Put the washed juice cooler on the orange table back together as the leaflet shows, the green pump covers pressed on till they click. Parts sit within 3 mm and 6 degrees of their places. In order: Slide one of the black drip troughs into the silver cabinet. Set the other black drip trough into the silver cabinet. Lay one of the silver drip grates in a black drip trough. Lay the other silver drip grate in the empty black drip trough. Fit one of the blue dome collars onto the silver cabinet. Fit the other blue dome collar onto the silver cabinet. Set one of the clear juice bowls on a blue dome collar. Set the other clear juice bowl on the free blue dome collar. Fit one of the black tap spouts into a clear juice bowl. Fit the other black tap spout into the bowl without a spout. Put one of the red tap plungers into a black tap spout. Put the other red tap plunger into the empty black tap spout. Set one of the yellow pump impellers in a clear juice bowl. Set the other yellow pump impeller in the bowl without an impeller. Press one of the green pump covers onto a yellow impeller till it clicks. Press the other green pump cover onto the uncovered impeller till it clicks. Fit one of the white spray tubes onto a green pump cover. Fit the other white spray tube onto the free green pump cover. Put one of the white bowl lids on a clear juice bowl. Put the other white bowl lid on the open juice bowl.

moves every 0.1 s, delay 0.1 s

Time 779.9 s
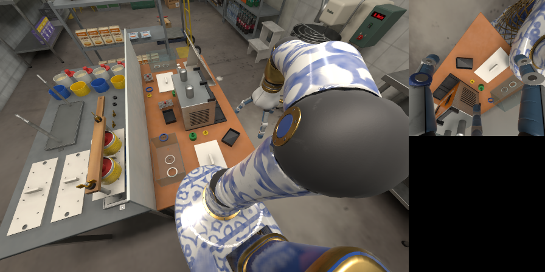C557 R553613340500600499413499451142t500418647i571541647m429541647e530531264

hold
R500497500
R500491500e500492500
R500484500e500483500
R500478500e500479500
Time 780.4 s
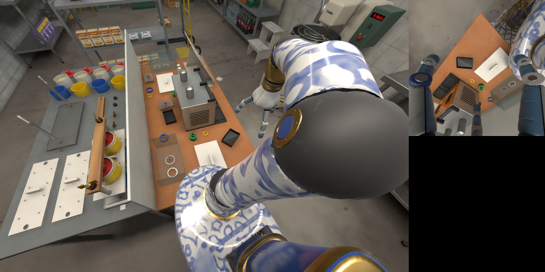C557 R553612340500600499413499451142t500418647i571541647m429541647e531532264

R500475500e500480499
R500478500e500480500
R500480500e500480500
R500480500e500480500
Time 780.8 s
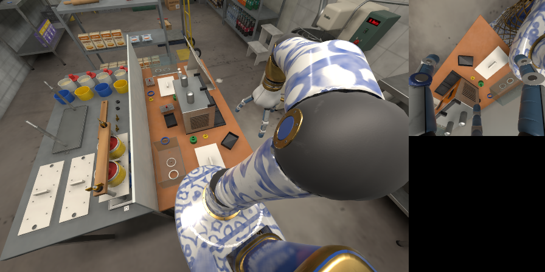C557 R553611340500600499413499451142t500418647i571541647m429541647e531532264

R500480500e500480500
R500481500e500480500
R500485500e500480501
R500491500e499484502
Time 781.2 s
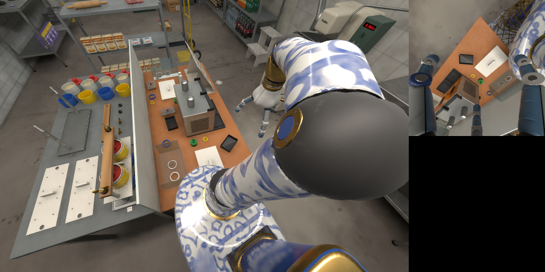C557 R553612340500600499413499451142t500418647i571541647m429541647e531532264

hold
hold
hold
hold
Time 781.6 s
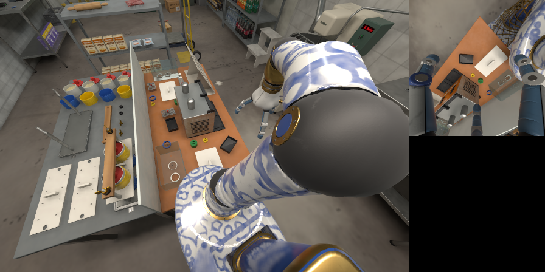C557 R553613340500600499413499451142t500418647i571541647m429541647e530531265

hold
Rt500506500i495497500m505497500
Rt500512500i490494500m510494500
Rt500511500i490494500m510494500
Rt500509499i491495499m509495499
Rt500506500i491495500m509495500
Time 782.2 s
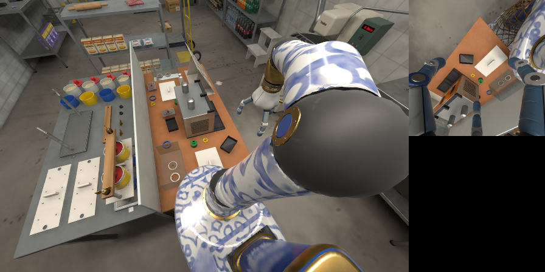C557 R553613340500600499413499451123t500430647i560535647m440535647e530531265

Rt500505500i490495500m510495500
Rt500506500i490494500m510494500
Rt500507500i490494500m510494500
Rt500508500i490494500m510494500
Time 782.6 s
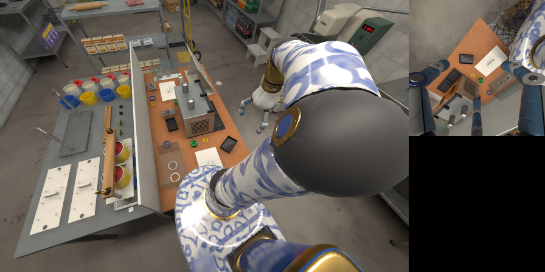C557 R553613340500600499413499451100t500438647i549528647m452528647e530531265

Rt500508500i490494500m510494500
Rt500508500i490494500m510494500
Rt500508500i490494500m510494500
Rt500508500i489494500m511494500
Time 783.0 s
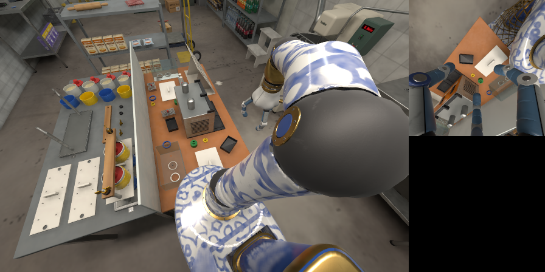C557 R553613340500600499413499451075t500448647i537521647m463521647e530531265

Rt500511500i489494500m511494500
Rt500512500i489494500m511494500
Rt500512500i490494500m510494500
Rt500512500i495497500m505497500
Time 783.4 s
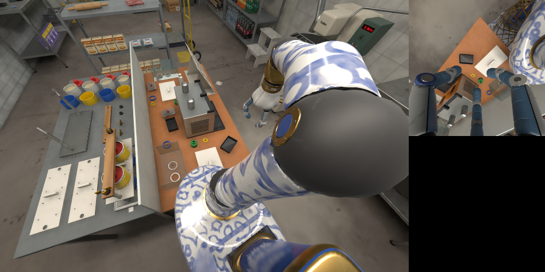C557 R553613340500600499413499451047t500461647i524514647m476514647e530531265

Rt500513500i497498500m503498500
Rt500504500i497498499m503498499
Rt500507497i488493495m512493495
Rt500503500i499500500m501500500
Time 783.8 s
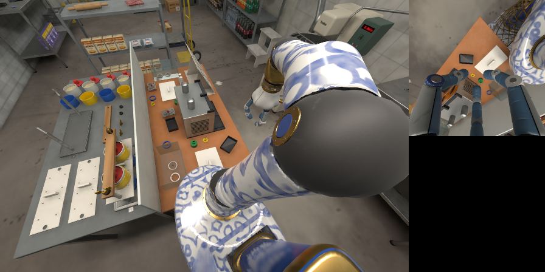C557 R553613340500600499413499451030t500473647i519511646m481511647e530531265

Rt500505499i496498498m504498498
Rt500510497i491495495m509495495
Rt500499500i503502501m497502501
Rt500498502i507504503m493504503
